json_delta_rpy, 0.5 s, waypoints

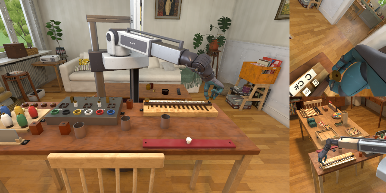R 649 391 81, 0 0 -100, 8 100 1, 20, tips 15 30 122, 23 64 123, 6 66 123, -8 28 65, -16 31 56. Base. Camera 1192 -207 426, -84 31 -44, 34 94 2

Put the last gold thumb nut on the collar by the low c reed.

{"arm": {"position": {"x": 0.9, "y": 0.9, "z": -5.5}, "grip": 0.06, "thumb": {"thumb_x": 1.1, "thumb_y": 11.9, "thumb_z": -3.8}, "index": {"index_x": -0.8, "index_y": -4.6, "index_z": -1.4}, "middle": {"middle_x": -0.3, "middle_y": -6.8, "middle_z": -2.6}, "ring": {"ring_x": -0.3, "ring_y": 0.0, "ring_z": -1.0}, "little": {"little_x": 0.6, "little_y": 0.0, "little_z": 0.8}}}
